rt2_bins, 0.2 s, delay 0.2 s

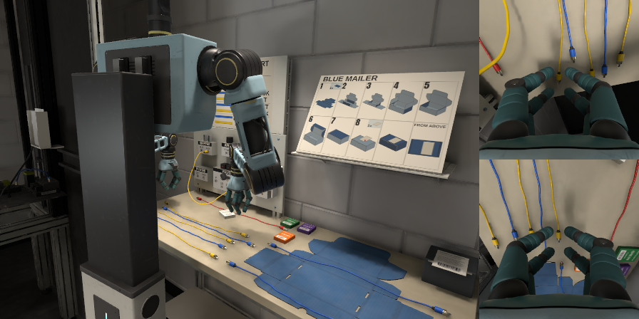R 352 -72 102, 0 0 -100, 99 -16 0, 15, tips 19 -16 131, 19 15 131, -19 16 131, -19 -15 131. L 407 343 103, 0 0 -100, -91 41 0, 15, tips 18 16 131, 19 -15 131, -19 -16 131, -19 16 131. Base. Camera -553 -629 520, 83 51 -21, 53 -85 2

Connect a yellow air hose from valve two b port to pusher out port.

0 127 130 106 129 128 132 222 128 128 128 128 128 128 128 128 128 128 128 128 128 129 106 128 128 130 219 128 128 128 128 128 128 128 128 128 128 128 128 128 128 128
